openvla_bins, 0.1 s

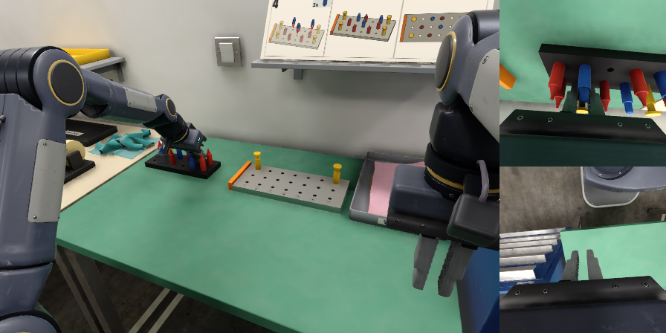R 195 119 329, 6 87 50, -90 -16 40, 13. L -151 -31 914, 30 44 85, -90 -16 41, 15. Base. Camera 451, -7 -87 -49

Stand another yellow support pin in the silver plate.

128 128 128 128 128 128 31 128 125 127 128 128 128 0 128 128 128
